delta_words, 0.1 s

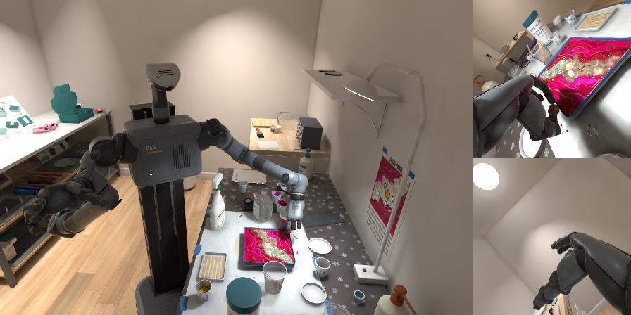R -325 330 462, 73 -7 -68, -67 -26 -69, 96, tips 17 -13 122, 29 106 123, 6 107 125, -18 107 121. L 271 817 1003, 8 100 -2, 26 0 97, 10, tips 17 -27 108, 25 -62 110, 6 -45 63, -13 -42 56. Base. Camera 881, 1 42 91, 100 -2 0

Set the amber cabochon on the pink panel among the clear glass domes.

R right 0 L left 28 up 3 near 21 cw 9 tipleft 1 close 10t501494497i499508496m500500500r500501500 B500500500
